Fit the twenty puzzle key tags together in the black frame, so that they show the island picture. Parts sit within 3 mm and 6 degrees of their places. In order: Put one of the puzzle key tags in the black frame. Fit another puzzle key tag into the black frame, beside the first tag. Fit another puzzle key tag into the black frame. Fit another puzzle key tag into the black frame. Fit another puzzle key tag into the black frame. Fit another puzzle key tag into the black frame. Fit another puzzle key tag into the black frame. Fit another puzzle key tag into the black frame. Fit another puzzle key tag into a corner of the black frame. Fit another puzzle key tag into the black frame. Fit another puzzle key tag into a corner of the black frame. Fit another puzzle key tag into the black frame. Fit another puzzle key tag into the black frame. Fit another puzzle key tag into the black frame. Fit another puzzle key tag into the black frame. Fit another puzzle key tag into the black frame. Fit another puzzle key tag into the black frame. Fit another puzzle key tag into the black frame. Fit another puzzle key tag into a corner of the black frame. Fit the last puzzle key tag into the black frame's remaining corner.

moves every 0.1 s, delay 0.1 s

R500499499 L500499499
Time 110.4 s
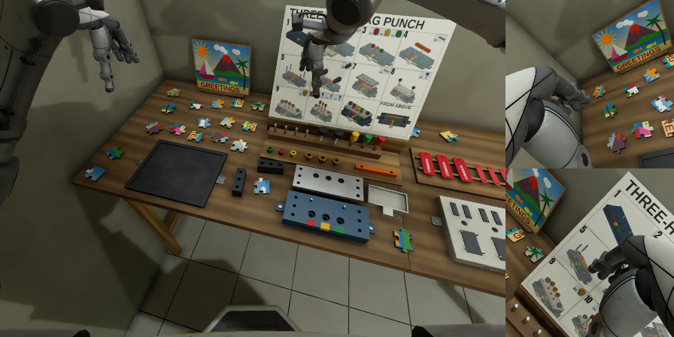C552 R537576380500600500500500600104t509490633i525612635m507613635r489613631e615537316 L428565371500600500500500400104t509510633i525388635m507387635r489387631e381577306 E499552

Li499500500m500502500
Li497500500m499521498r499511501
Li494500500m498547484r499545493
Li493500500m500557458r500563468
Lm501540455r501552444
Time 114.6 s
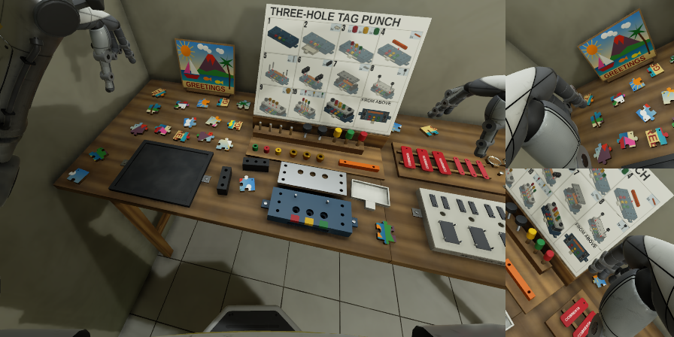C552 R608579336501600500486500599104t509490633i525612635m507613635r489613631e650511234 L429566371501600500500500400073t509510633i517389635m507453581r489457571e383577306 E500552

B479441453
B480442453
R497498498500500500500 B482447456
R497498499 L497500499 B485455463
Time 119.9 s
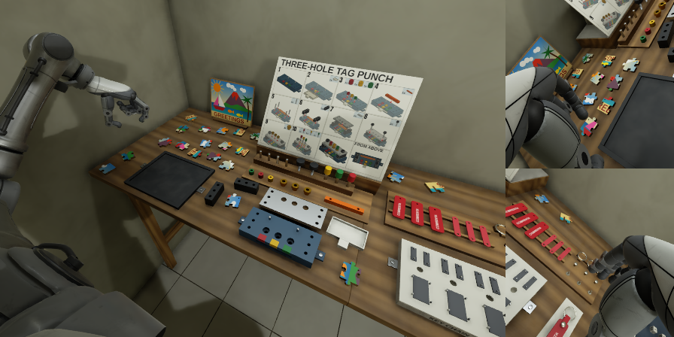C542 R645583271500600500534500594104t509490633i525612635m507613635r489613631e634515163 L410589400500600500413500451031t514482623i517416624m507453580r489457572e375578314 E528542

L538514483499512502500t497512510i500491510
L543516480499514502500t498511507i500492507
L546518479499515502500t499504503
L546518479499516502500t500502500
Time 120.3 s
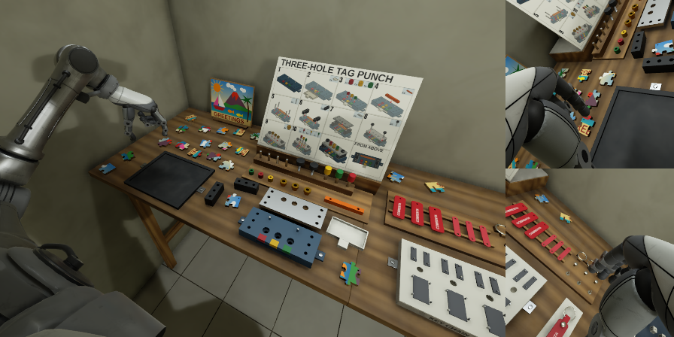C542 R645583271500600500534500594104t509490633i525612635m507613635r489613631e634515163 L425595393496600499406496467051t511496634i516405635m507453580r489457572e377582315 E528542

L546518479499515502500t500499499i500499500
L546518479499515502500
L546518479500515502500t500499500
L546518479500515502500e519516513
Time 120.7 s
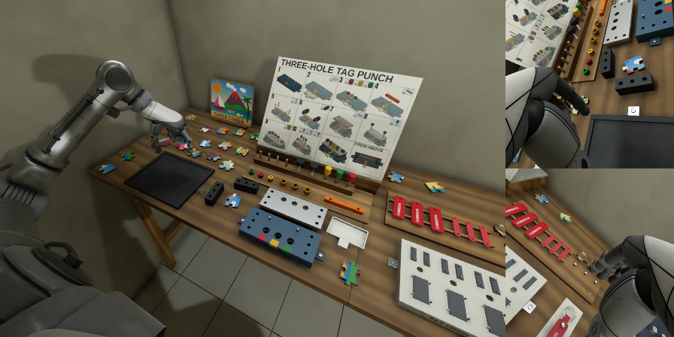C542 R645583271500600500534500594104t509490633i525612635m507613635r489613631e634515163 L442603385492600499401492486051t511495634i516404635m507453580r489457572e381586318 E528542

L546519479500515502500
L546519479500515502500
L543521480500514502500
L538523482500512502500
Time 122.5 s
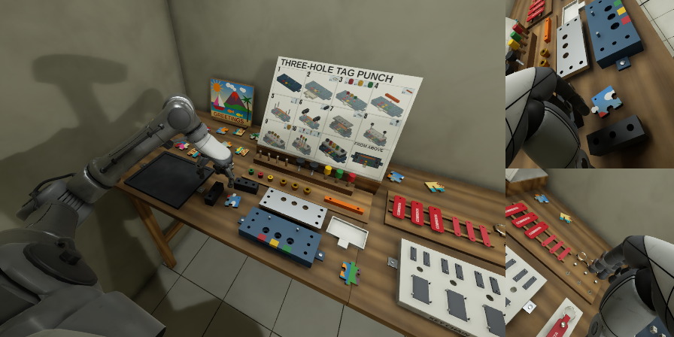C542 R645583271500600500534500594104t509490633i525612635m507613635r489613631e633515162 L473621371486599503403486521050t511495634i516403635m507453580r489457572e395598326 E528542

L494512478
L494515480
L496514488500500499500
L499511495e501510493
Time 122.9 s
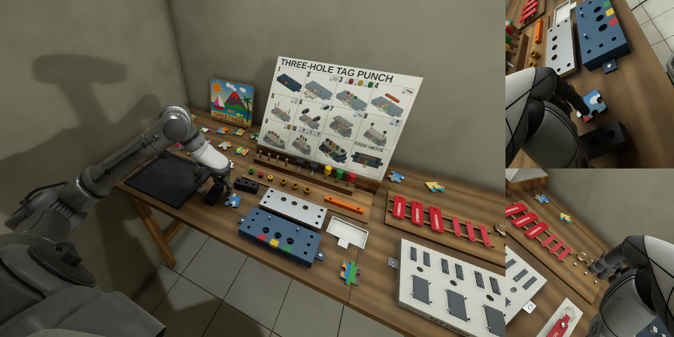C542 R645583271500600500534500594104t509490633i525612635m507613635r489613631e633515162 L472625366486599503403485521050t511495634i516403635m507453580r489457572e391600321 E528542

L499507498
L495503494
L490501488
L488500484
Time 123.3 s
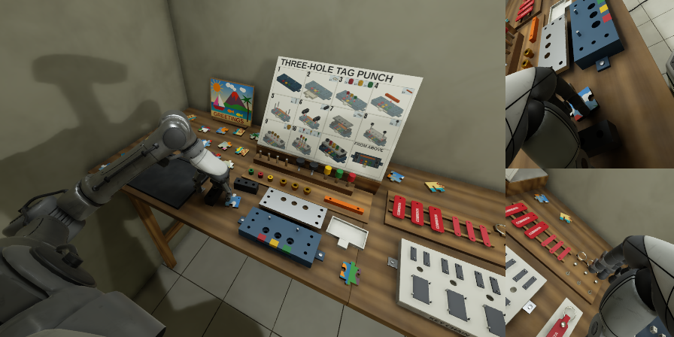C542 R645583271500600500534500594104t509490633i525612635m507613635r489613631e633515162 L471629364487599503403486521050t511495634i516403635m507453580r489457572e390603318 E528542

L489500486i500501500
L493498491
L497495497
L499489500
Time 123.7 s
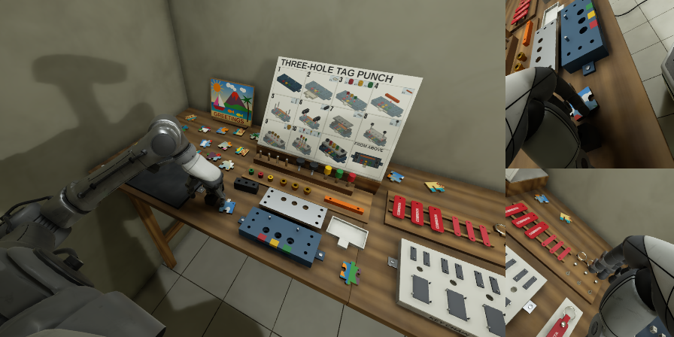C542 R645583271500600500534500594104t509490633i525612635m507613635r489613631e634515163 L467629359487599503403487521050t511495634i516403635m507453580r489457572e386602313 E528542

L500483500t500499500i500503500
L499481499t501495497i500506496
L499482499t502492494i500509493
L499488499t502491491i500509490
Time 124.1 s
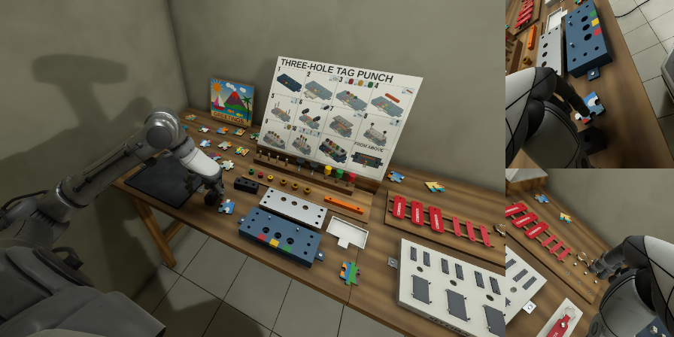C542 R645583271500600500534500594104t509490633i525612635m507613635r489613631e633515163 L467623359487599503403486521046t512493633i516408634m507453580r489457572e386599315 E528542

Lt501496495i500503495
L500499499t501496495i500503496
Lt500497500i500502500
Lt501488500i502513498m500500498r500500498
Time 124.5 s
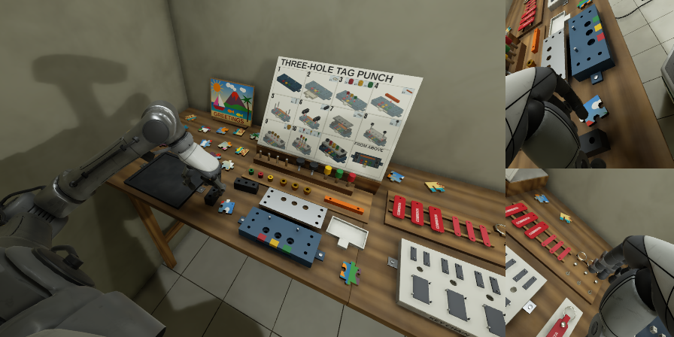C542 R645583271500600500534500594104t509490633i525612635m507613635r489613631e633515163 L467620359487599503403486521034t514484625i516416625m507453580r489457572e385597316 E528542

Lt500500499i500500499m500501500r500500499
L502500499500505500500t499499500i500501499m500501500
L506501499500514499500t499504498i499494500m500500501r500500501
L511502500499524498500t500502498e517502517
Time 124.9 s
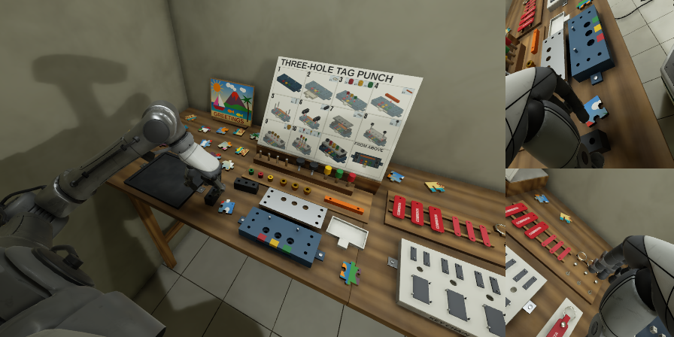C542 R645583271500600500534500594104t509490633i525612635m507613635r489613631e634515163 L467620358487599503404486524027t514480624i517420624m507454580r489457570e386597317 E528542

L514502500499530497500i500497500e522500522
L516502500498533497500e519488527
L516502499498534498500e517478530
L516502499498534498500e517471532
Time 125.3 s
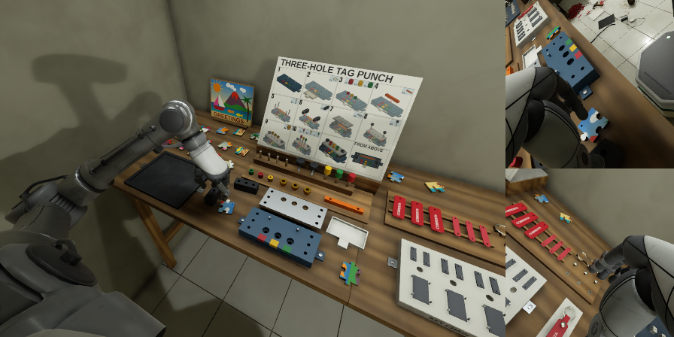C542 R645583271500600500534500594104t509490633i525612635m507613635r489613631e634515163 L473622359492600506421490560030t514482622i516417624m507453580r489457571e393596325 E528542

L516502500498534498500e520469532
L516502500497534498500e524469531
L516502500497534498500e528471530
L516502500497533498500e531473528
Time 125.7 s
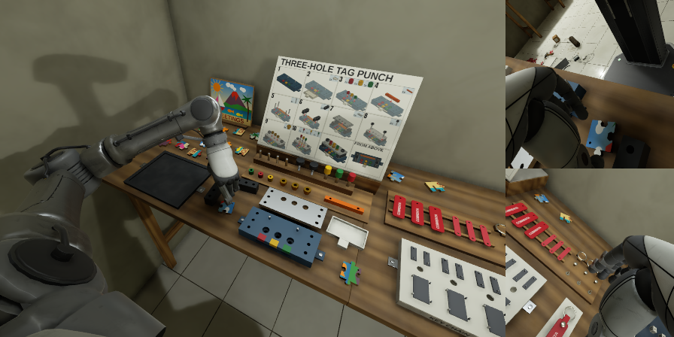C542 R645583271500600500534500594104t509490633i525612635m507613635r489613631e633515162 L479623359496600506454493588031t514482622i517417624m507453580r489457571e401583338 E528542

L515502500497532499500e533475526
L513501500497528500500e532478522
L510501500498521500500e525483516
L506500500499513500500e515489509
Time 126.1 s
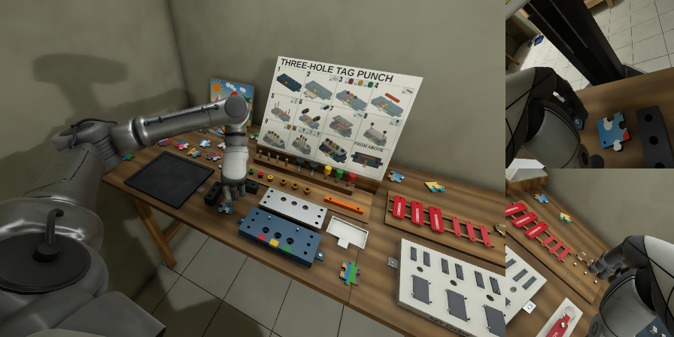C542 R645583271500600500534500594104t509490633i525612635m507613635r489613631e633515162 L487624359500600501504499600031t514482622i517417624m507453580r489457571e413572348 E528542

L502500499
hold
hold
L499499500
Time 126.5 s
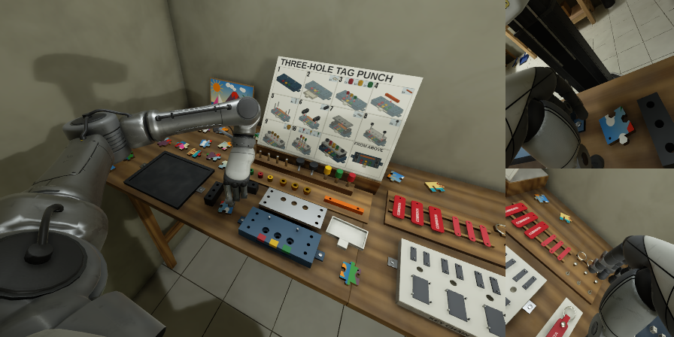C542 R645583271500600500534500594104t509490633i525612635m507613635r489613631e633515162 L489624359500600500516500599031t514482622i517417624m507453580r489457571e417570351 E528542

L496504496e498496500
L489512489e489492497
L486518487500501499500e487497495
L489518490
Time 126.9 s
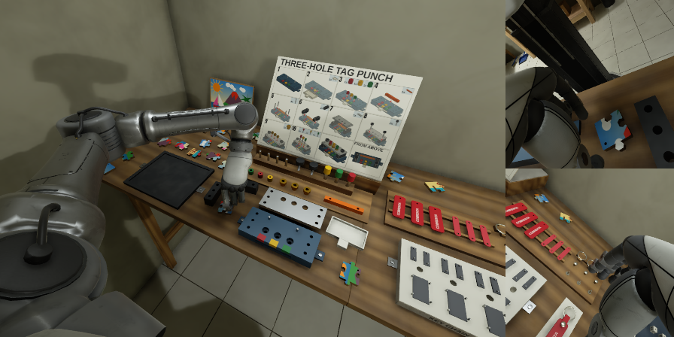C542 R645583271500600500534500594104t509490633i525612635m507613635r489613631e633515162 L486628356499600500515500599031t514482622i517417624m507453580r489457571e415568350 E528542

L495514495
L498510498
L500505499
hold
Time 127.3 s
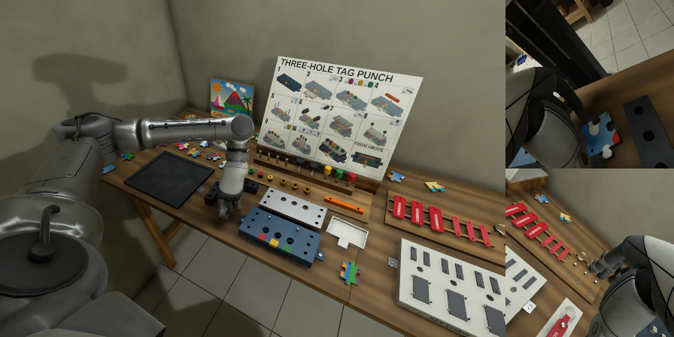C542 R645583271500600500534500594104t509490633i525612635m507613635r489613631e633515162 L484633354500600500516500599031t514482622i517417624m507453580r489457571e413570349 E528542

hold
Lt500498500i500502500
Lt501495500i500505500
hold
hold
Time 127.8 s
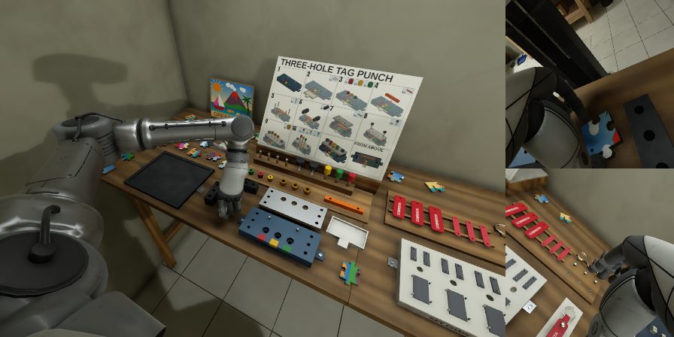C542 R645583271500600500534500594104t509490633i525612635m507613635r489613631e633515162 L484634354500600500516500599029t515481622i517418624m507453580r489457571e413570349 E528542

Li501505500
Li501506500
Lt499504500i501506500
Lt500498500i500502499
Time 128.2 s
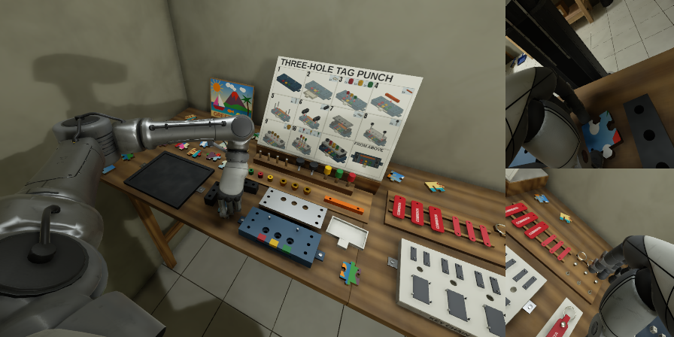C542 R645583271500600500534500594104t509490633i525612635m507613635r489613631e633515162 L484634354500600500516500599023t515477622i517424624m507453580r489457571e413570349 E528542

Lt500493499i500503498m500500498r500500498
Lm500500497r500500497
Lt501493499i501504499m500500496r500500497
L499498499m500500497r500500497
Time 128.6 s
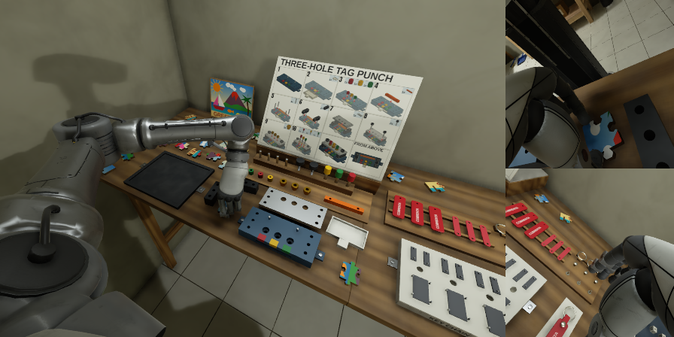C542 R645583271500600500534500594104t509490633i525612635m507613635r489613631e633515162 L484633354500600500516500599021t515476622i517426623m507453578r489457569e413570349 E528542

L499494499t500495499m500500497r500499498
L499489500t500495499i500505499r500499498
L499485500t501494499i501507498m500500498r500499498
L499484499t501493498i501508497m500499498r500499498
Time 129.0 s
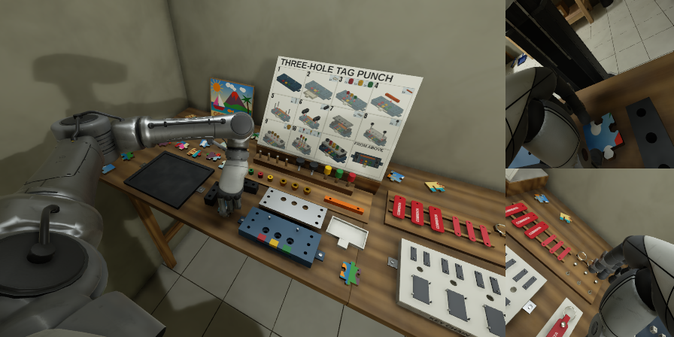C542 R645583271500600500534500594104t509490633i525612635m507613635r489613631e633515162 L484632354500600500516500599020t515476622i518426624m507453575r489456567e413569349 E528542

L499487499t500492498i501509497m500499497r500499498
L499492500t501491498i501510497r500499498
Lt501490498m500500497r500499497
Lt501489497i502511496
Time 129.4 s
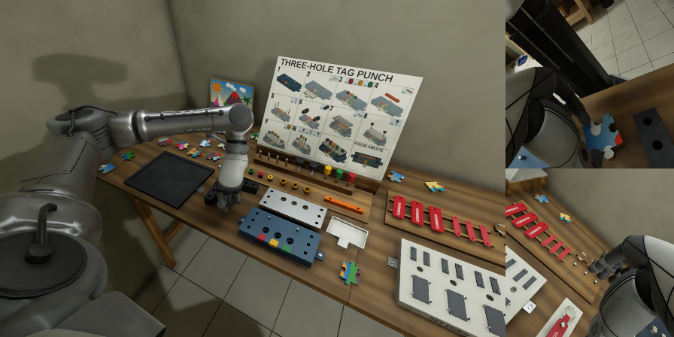C542 R645583271500600500534500594104t509490633i525612635m507613635r489613631e633515162 L484626354500600500516500599021t515476622i517426624m507452572r489455564e412566349 E528542

L499500499
Lt501489497m500499498r500500499
hold
L498492500500497500500
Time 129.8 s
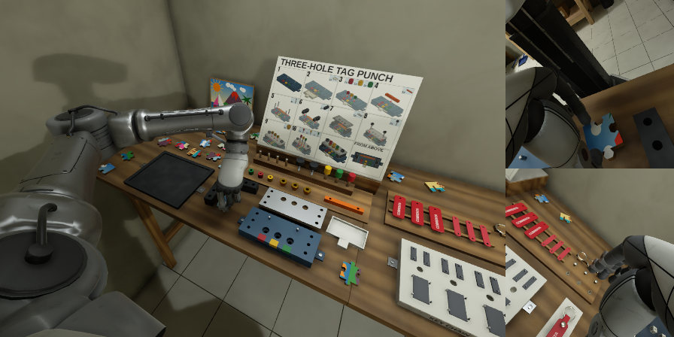C542 R645583271500600500534500594104t509490633i525612635m507613635r489613631e633515162 L484626354500600500516500599021t515476622i518426624m507452569r489454561e412566349 E528542

L496479501500493501500
L489477510500484502500
L477487525500473502500
L468496538499466502500
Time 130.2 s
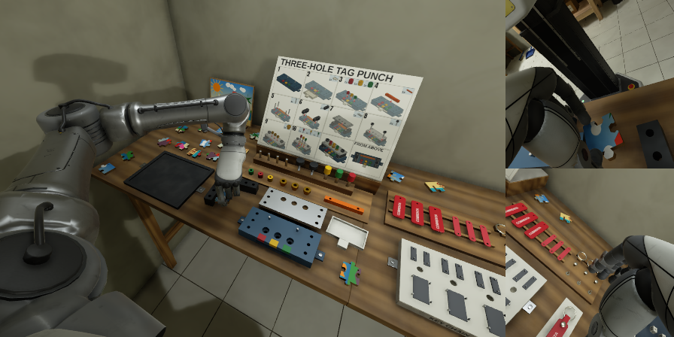C542 R645583271500600500534500594104t509490633i525612635m507613635r489613631e633515162 L482620356499600500505500600021t515476622i518426624m507451568r489454561e409562348 E528542

L465499544499465502500e478487488
L465500545499466502500
L466500545499467502500
L466499544499467502500
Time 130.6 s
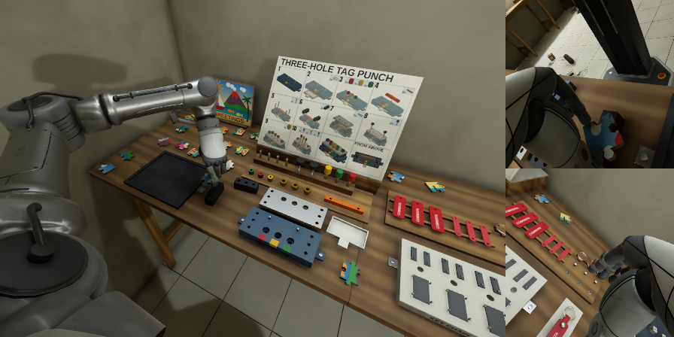C542 R645583271500600500534500594104t509490633i525612635m507613635r489613631e633515162 L469619373496600497457501590021t515476622i518426624m507451568r489454561e400557343 E528542

L466500545499467502500
L468504542499469502500
L471510538499472502500
L478516527500479502500e502506501
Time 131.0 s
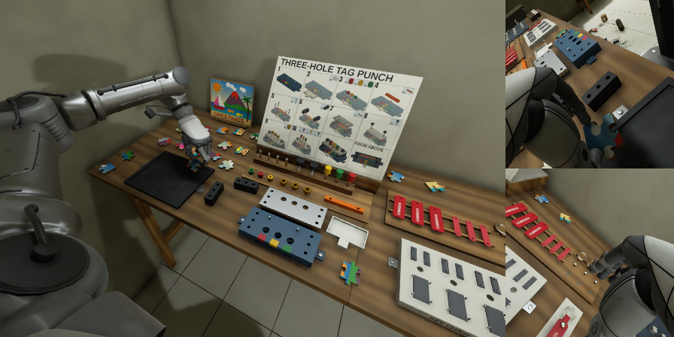C542 R645583271500600500534500594104t509490633i525612635m507613635r489613631e633515162 L457619390496600492424502564021t515476622i518426624m507451568r489454561e397556341 E528542

L488521515501488501500e504507503
L496519506501495500500
L499510501
hold
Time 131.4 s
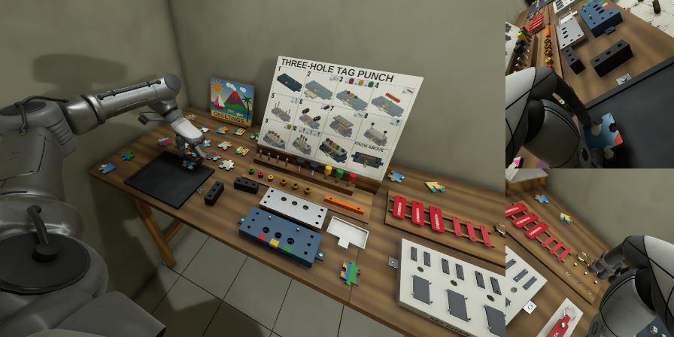C542 R645583271500600500534500594104t509490633i525612635m507613635r489613631e633515162 L449627400497599490409502542021t515476622i518426624m507451568r489454561e398559341 E528542

hold
hold
hold
hold
L501499499
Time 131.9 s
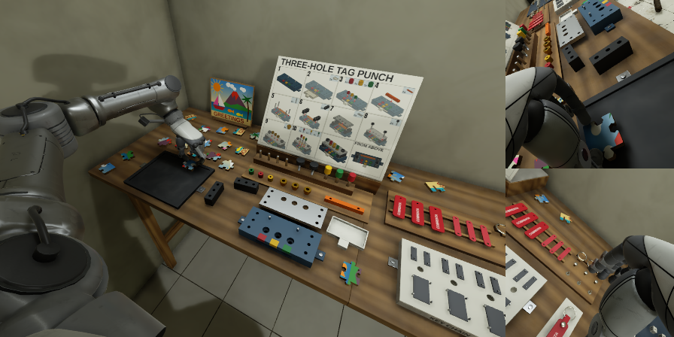C542 R645583271500600500534500594104t509490633i525612635m507613635r489613631e633515162 L449628400497600491409501542021t515476622i518426624m507451568r489454561e397559341 E528542

hold
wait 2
L500500499
L500501499500499500500
L500503499
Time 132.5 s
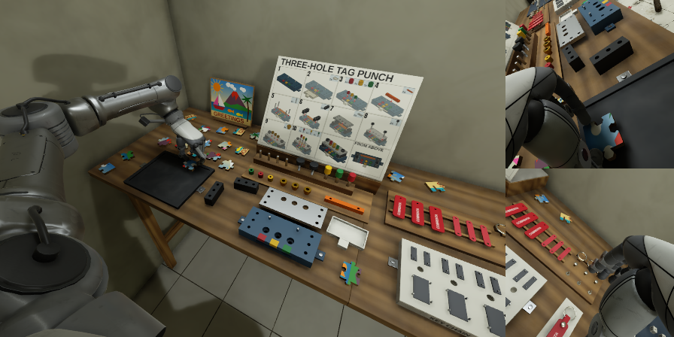C542 R645583271500600500534500594104t509490633i525612635m507613635r489613631e633515162 L449628400497600491409501542021t515476622i518426624m507451568r489454561e397559341 E528542

L500504499
L500504499
L499503499
hold
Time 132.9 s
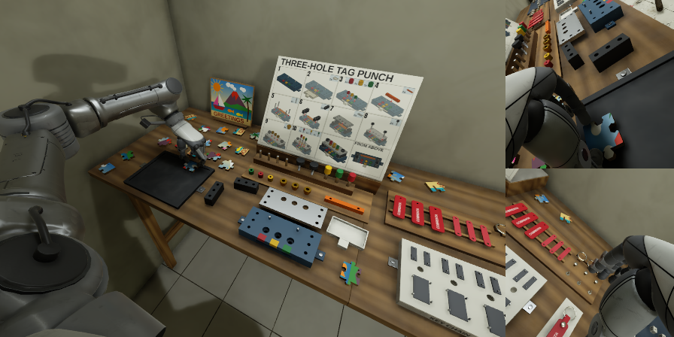C542 R645583271500600500534500594104t509490633i525612635m507613635r489613631e633515162 L450630400497599490409501541021t515476622i518426624m507451568r489454561e398560341 E528542

L500500499
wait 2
L500500499
L500501499t501492498i501508497
Lt500497499i500503499
